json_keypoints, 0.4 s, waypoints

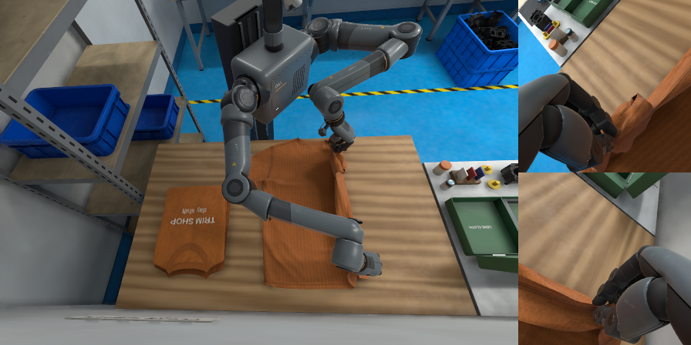R 683 -305 96, -7 -5 -100, 79 61 -9, 0, tips 18 44 121, 24 58 125, 6 55 124, -13 50 121. L 383 -37 196, -19 -11 -98, -85 -49 22, 0, tips 16 -45 120, 24 -56 124, 6 -54 124, -13 -50 121. Base. Camera 565 -567 957, -38 30 -87, 73 68 -8
{"right": {"points": [692.3, -298.3, 215.4, 675.6, -310.6, 96.8, 691.4, -298.4, 95.0], "thumb": [17.6, 44.2, 121.1], "index": [24.5, 58.1, 125.2], "middle": [5.6, 55.4, 124.3], "ring": [-12.9, 50.3, 121.2]}, "left": {"points": [406.2, -24.5, 312.7, 375.0, -42.1, 197.7, 392.0, -32.3, 193.4], "thumb": [15.7, -45.0, 120.2], "index": [24.3, -56.1, 124.4], "middle": [5.6, -54.3, 123.7], "ring": [-12.8, -49.9, 121.3]}, "base": [0.0, 0.0, 0.000]}

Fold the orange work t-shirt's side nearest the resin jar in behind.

{"right": {"points": [680.3, -309.0, 204.2, 663.6, -322.6, 85.7, 679.1, -310.2, 83.8], "thumb": [22.8, 75.6, 101.8], "index": [22.5, 32.4, 113.0], "middle": [5.6, 43.8, 118.0], "ring": [-13.0, 50.8, 121.2]}, "left": {"points": [375.0, -46.1, 288.7, 343.9, -65.2, 174.0, 360.3, -54.7, 169.5], "thumb": [21.9, -74.9, 102.2], "index": [22.4, -32.5, 112.4], "middle": [5.6, -44.4, 118.5], "ring": [-13.1, -50.6, 121.3]}}
